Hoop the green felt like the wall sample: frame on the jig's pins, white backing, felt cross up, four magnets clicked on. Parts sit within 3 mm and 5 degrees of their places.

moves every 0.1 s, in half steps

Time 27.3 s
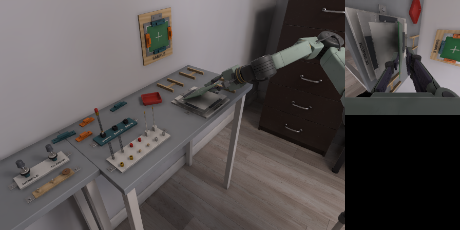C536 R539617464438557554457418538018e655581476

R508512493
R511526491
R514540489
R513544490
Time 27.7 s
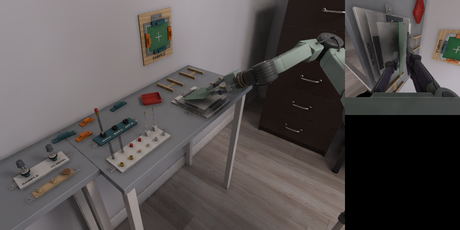C536 R541622462438557554457418538018e655583477

R509538492
R506528494
R506522494
R508512493
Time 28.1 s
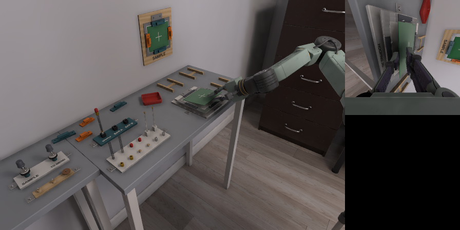C536 R542629460438557554457418537018e655587478

R509504492
R513500490
R513498487
R513492487
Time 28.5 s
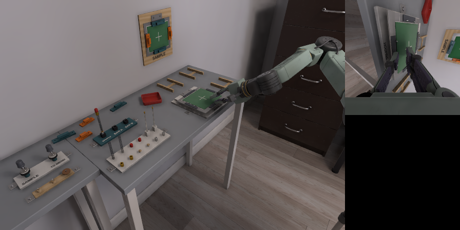C536 R545629458438557554457418538018e656586478

R512484488500500500510
R509472492
R505462497
R502458499
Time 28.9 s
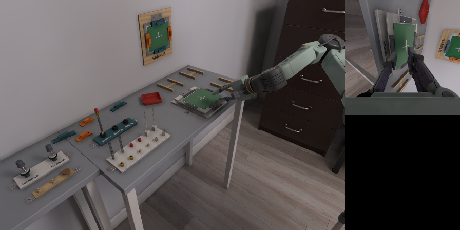C536 R547624457438557554457418538028e658584477

R502460499
R500474500
hold
hold
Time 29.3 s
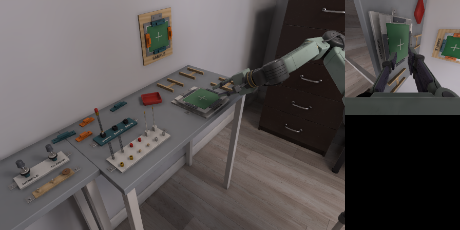C536 R547618457438557554457418538028e659581476

hold
R499484498
R500470500
R500464500
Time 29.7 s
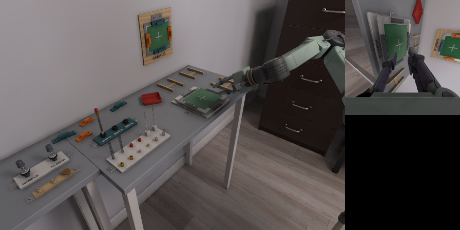C536 R547615457438557554457418538028e659580476

R500468500
R500482500
hold
hold
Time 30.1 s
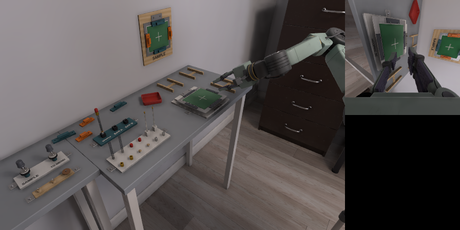C536 R547611457438557554457418538028e659578475

R500500500
hold
B502503500
B505507500
B509512500
B514516500
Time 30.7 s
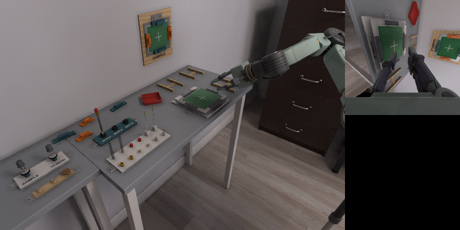C536 R544611456438557554457418538028e656578474

B518521501
B521525501
B523529501
B526533500
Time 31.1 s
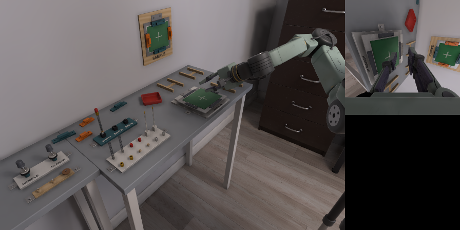C536 R530611454438557554457418537028e643578473

B529536500
B532539501
B533540501
B535542501
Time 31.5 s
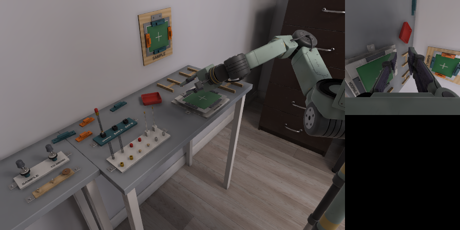C536 R510611452438557554457418537028e622578471

B536544501
B536544501
B536545501
B536544501
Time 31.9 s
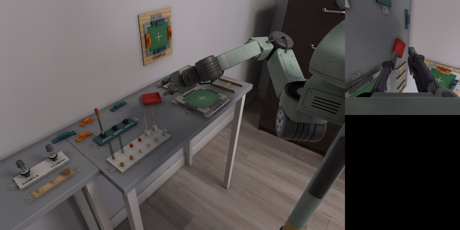C536 R485611449438557554457418537028e597578468

B536543501
B535542501
B532539501
B530537500
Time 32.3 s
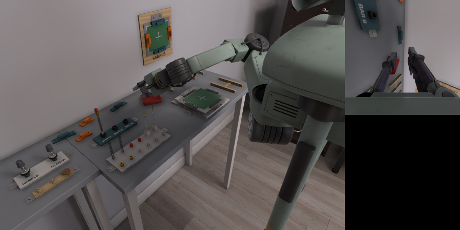C536 R462611446438557553456418537028e574578465

B528534500
B525531501
B521527501
B518522500
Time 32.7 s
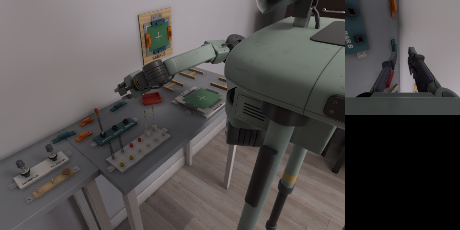C536 R446611444438557553456418537028e557578463

B515518500
B511513500
B507509500
hold
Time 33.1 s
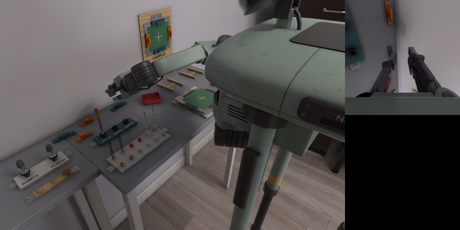C536 R437611443438557553456418537028e549578462

hold
hold
R495476496499500498500
R483454492495502496500
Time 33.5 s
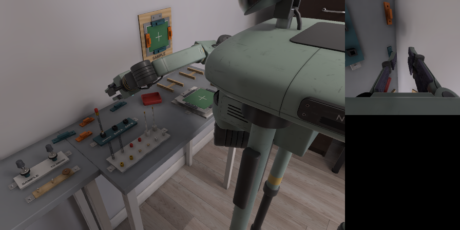C536 R437611443438557553456418537028e549577462

R457450475487504487500e424478495
R430470458479506477500e375490494
R416498446476506472500e360490485
R412520444474506473500e364490473
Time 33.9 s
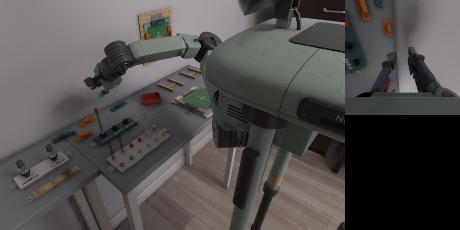C536 R424603435450573547447431549028e527573460

R416534446476506475500e373498465
R416542446476506475500e380510461
R417548448473506474500
R418550449474506476500
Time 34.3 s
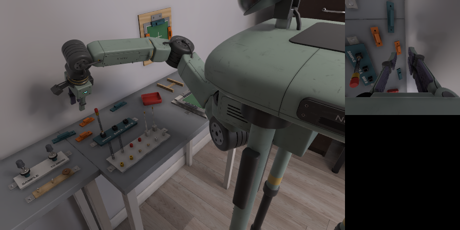C536 R406611423467588534438453563028e501575451

R420554450472506477500e400524446
R427558453473506479500e413526445
R443556464481504484500
R461552479490502492500
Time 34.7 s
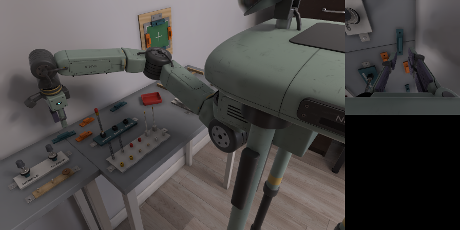C536 R391623413484597518435476572028e482580439

R481534493496502498500
R495516499498500501500
hold
hold
